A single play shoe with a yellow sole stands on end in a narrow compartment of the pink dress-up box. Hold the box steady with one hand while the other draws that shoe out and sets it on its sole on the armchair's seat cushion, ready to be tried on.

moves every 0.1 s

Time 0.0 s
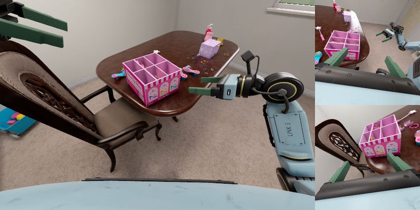C550 R537568330424538553562521575110e604596251 L446520319581546538542500409110e373558269

hold
R500498500 L500498500
R500493500e500493500 L500493500e500493500
R500487500e500486499 L500487500e500487499
R500481500e500480499 L500481500e500481500
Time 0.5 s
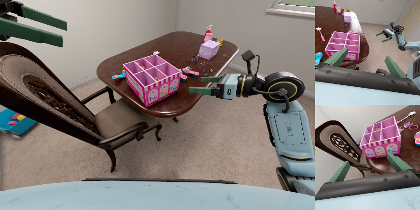C550 R537567330424538553562521575110e605597251 L446520319581546538542500409110e373559270

R500476500e500478502 L500476500e500477501
R500473500e501476504 L500473500e500474503
R500476500e501478502 L500476500e500476502
R500479500e500479500 L500479500e500479500
R500480500e500479499 L500480500e500480499
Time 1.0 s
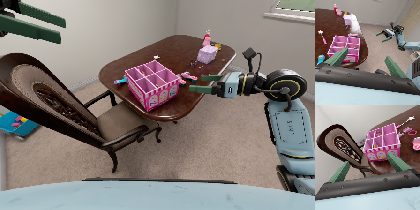C550 R537566330424538553562521575110e605596253 L446519319580546538542500409110e373558270

R500480500e500479499 L500480500e500479499
R500480500e500480499 L500480500e500480500
R500478500e500479501 L500478500e500479501
R500479500e500480500 L500479500e500479500
R500480500e500480499 L500480500e500480499
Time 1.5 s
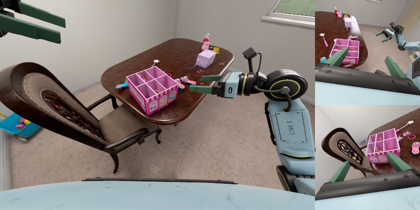C550 R537566330424538553562521575110e605595253 L446519319580546538542500409110e373557270

R500480500e500480499 L500480500e500480499
R500480500e500479500 L500480500e500480500
R500482500e499481498 L500482500e500482499
R500487500e498483495 L500487500e500486497
R500494500 L500494500e500492497
